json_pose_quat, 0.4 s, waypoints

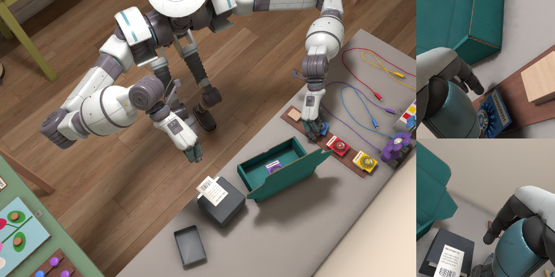R 724 -227 1189, 18 4 -98, 97 18 18, 22, tips 21 29 153, 22 87 155, 9 54 94. L 748 306 930, 39 30 -87, -61 79 0, 58, tips 22 -5 153, 21 -112 155, 8 -54 92. Base. Camera 1204 -339 2274, -41 15 -90, 46 89 -6
{"right": {"position": [0.724, -0.227, 1.189], "rotation": [0.057, 0.636, 0.767, 0.071], "gripper": 0.022, "thumb": [0.021, 0.029, 0.153], "index": [0.022, 0.087, 0.155], "middle": [0.009, 0.054, 0.094]}, "left": {"position": [0.748, 0.306, 0.930], "rotation": [0.241, -0.311, 0.916, 0.081], "gripper": 0.058, "thumb": [0.022, -0.005, 0.153], "index": [0.021, -0.112, 0.155], "middle": [0.008, -0.054, 0.092]}, "base": [0.000, 0.000, 0.000]}

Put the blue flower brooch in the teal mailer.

{"right": {"position": [0.723, -0.228, 1.190], "rotation": [0.058, 0.639, 0.764, 0.070], "thumb": [0.021, 0.028, 0.153], "index": [0.022, 0.088, 0.155], "middle": [0.009, 0.055, 0.093]}, "left": {"position": [0.750, 0.304, 0.929], "rotation": [0.243, -0.309, 0.916, 0.080], "gripper": 0.047, "thumb": [0.022, -0.013, 0.153], "index": [0.021, -0.105, 0.155]}}
